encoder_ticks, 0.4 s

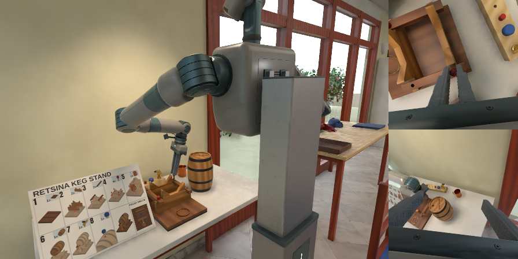R joints -9 61 58 131 -71 91 20, 410 -434 589, 60 54 -59, 36 -84 -40, 128. L joints 67 15 -101 98 61 -91 -15, 516 58 142, 5 25 -97, 98 -21 0, 15. Torso joints 919. Base. Camera -463 671 636, 77 -60 -21, -62 -78 -3
1947,2745,2703,3533,1237,3079,2277,128,2806,2220,903,3157,2743,1009,1881,15,919,0,0,2048

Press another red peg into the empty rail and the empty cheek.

1947,2745,2704,3533,1237,3079,2277,128,2803,2220,903,3153,2741,1011,1887,0,919,0,0,2048
